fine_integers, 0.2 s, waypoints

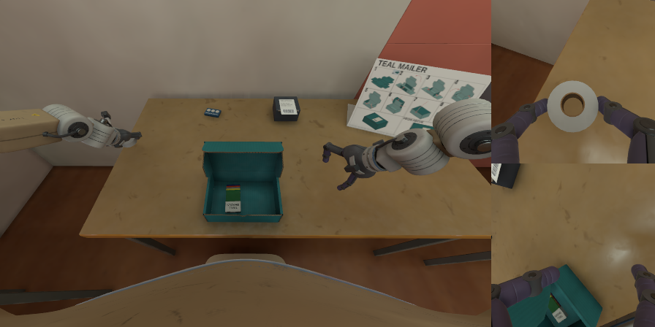R 400 -254 172, 44 25 -86, -68 -54 -50, 86, tips 0 -23 130, 0 79 144. L 581 482 93, 58 26 -77, 41 -91 0, 52, tips 0 34 146, 0 -34 146. Base. Head 0 55. Camera 95 4 631, 57 0 -82, 0 -100 0
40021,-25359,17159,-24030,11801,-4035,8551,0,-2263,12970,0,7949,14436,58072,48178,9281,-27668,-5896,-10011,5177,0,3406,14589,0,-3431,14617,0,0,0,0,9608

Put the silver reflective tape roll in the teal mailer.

39844,-25473,17218,-24017,11798,-4047,8535,0,-2247,12994,0,7942,14438,57928,48085,9441,-27659,-5894,-10029,3728,0,1947,14297,0,-1282,14141,-2207,-1886,1,2,9606
